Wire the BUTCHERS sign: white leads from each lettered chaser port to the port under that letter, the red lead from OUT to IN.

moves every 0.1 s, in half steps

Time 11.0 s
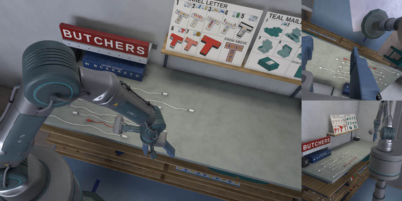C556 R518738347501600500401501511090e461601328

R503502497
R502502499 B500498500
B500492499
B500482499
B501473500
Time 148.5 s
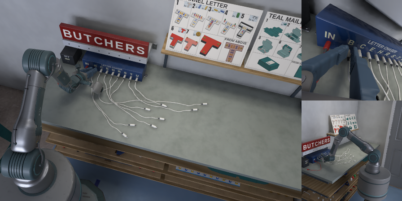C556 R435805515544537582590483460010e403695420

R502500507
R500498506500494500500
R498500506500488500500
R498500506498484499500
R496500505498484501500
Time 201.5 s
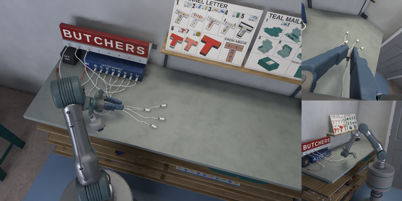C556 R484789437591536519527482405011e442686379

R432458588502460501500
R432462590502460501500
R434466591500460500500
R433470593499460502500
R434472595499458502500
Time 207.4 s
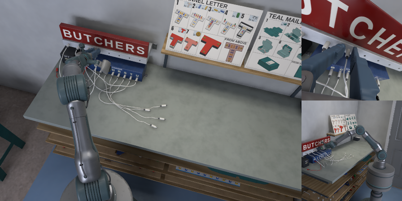C556 R443768519532540586595483472019e444692387

R523468428500510500500
R550478408500520500500
R579496396501532498503
R601512392499540498500
R608522394499544498500
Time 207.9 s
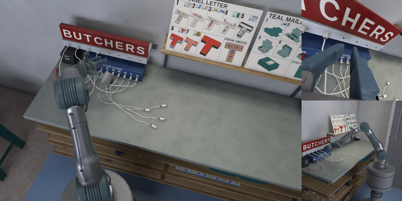C556 R459765496551540576586482452022e447682375

R613528398501548498500
R615532398501550498500
R617536401501552496500
R617538401501552496504
R614542402501554498500
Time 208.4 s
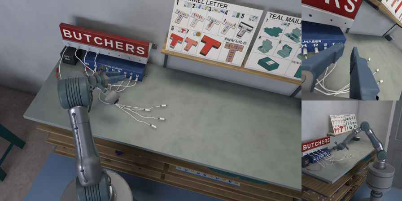C556 R486774472578538550559482421023e450681375

R616542403501554498506
R616546405499554498500
R614550404499552498500
R613552408501550498500
R612554410501548498503
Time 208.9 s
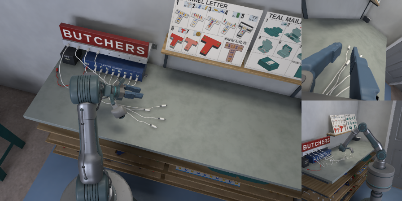C556 R514785450592537513521482404031e458686382

R608558415501546498500
R601560419501544498500
R589562432501538498500
R575558445501530498503
R555552462500520500500
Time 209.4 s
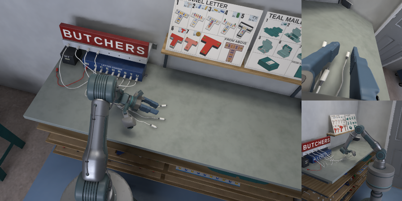C556 R535798434592535485491483402034e471696393

R539542474500512500500
R520526487
R508512494
hold
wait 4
R502502501
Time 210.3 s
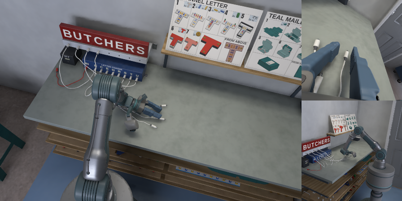C556 R540804431591535480486483403034e474700396

hold
hold
hold
R514514496500502500485
R523526492
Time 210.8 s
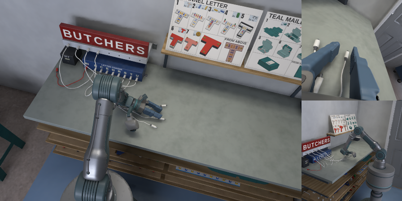C556 R541805431591535480485482403033e475700396

R525532493500502500500
R514528494
R505522497
R503516497
R501510498
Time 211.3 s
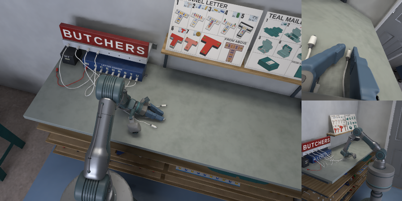C556 R543810431591535479485483403019e477705399

hold
hold
R501508498499500502481
hold
hold
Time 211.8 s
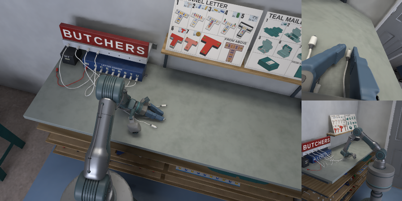C556 R543810431591535479484484403017e477705399

R501506496
hold
hold
hold
hold
R494478500500498500500
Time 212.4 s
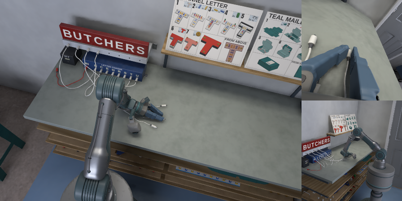C556 R543811431591535479484483403010e477705399

R481454509500494500500
R458430523500484500500
R439426538500474500500
R425428551500466500500
R416438559500464500500
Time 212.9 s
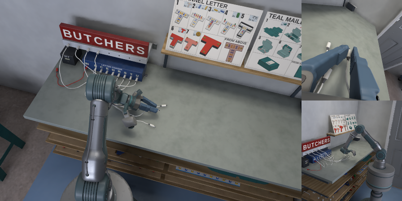C556 R532795438593536494501483402010e468693390

R410448563499460502500
R407456567499458502500
R407460567500458500500
R409466567500458500500
R409468567499458502500
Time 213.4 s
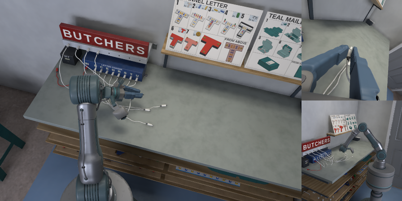C556 R508784455590536526534482408010e457685381

R411472568501456502500
R411472570501456502500
R411476570501456502500
R410476573499456502500
R409478575500456500500
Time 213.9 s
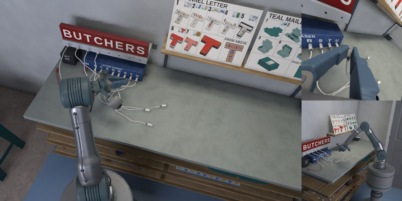C556 R485777473574537557566482427010e451681375

R409480582500456500500
R410482586501456502500
R417484592501458502500
R424486596501460502500
R438490596499464502500
